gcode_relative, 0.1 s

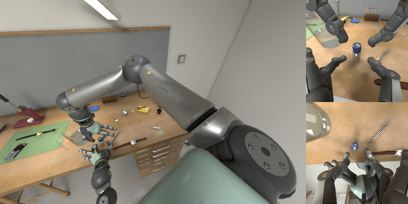R 559 5 112, 0 0 -100, -33 -95 0, 34, tips 0 -27 145, 23 102 129, 0 25 147, -23 102 129. L 551 7 48, 90 -17 -40, -21 -98 -5, 53, tips 0 36 145, 23 -103 129, 0 -35 147, -23 -103 129. Base. Head -39 41. Camera 120 -53 669, 58 -47 -66, -63 -78 0

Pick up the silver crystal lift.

T1 G91 G1 X6.3 Y-0.9 Z-5.2 A0.1 B0.3 C-1.7 S34.2
T2 G91 G1 X7.3 Y-0.5 Z-2.8 A0.0 B0.0 C0.0 S40.8
T2 M100 (thumb) 0.0 -3.0 -1.0
T2 M100 (index) 0.0 1.5 0.9
T2 M100 (middle) 0.0 6.0 -2.0
T2 M100 (ring) 0.0 1.5 0.9
